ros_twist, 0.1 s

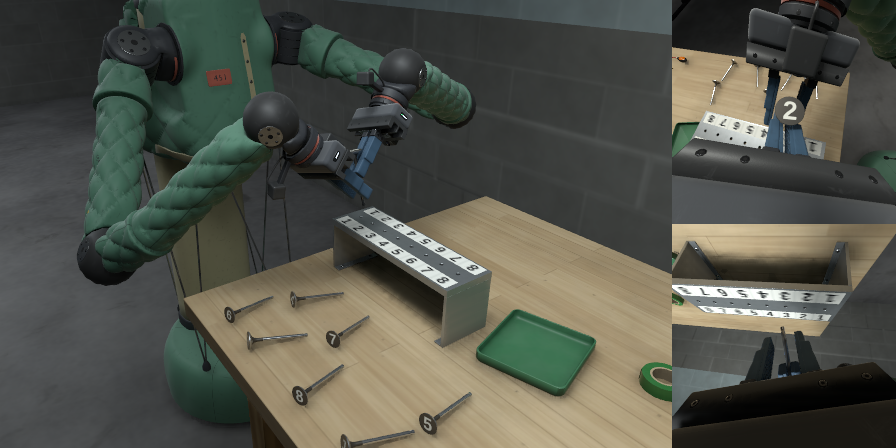R 830 -159 201, 20 68 -70, -96 1 -27, 30. L 820 -147 236, 20 -71 -68, -96 -1 -27, 5. Camera 1508 -769 586, -69 57 -44, 64 76 -2

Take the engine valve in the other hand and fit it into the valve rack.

right_twist: {linear: {x: -0.001, y: -0.021, z: 0.020}, angular: {x: 0.00, y: 0.00, z: 0.00}}
right_gripper: {position: 0.030}
left_twist: {linear: {x: 0.000, y: 0.000, z: 0.000}, angular: {x: 0.00, y: 0.00, z: 0.00}}
left_gripper: {position: 0.000}
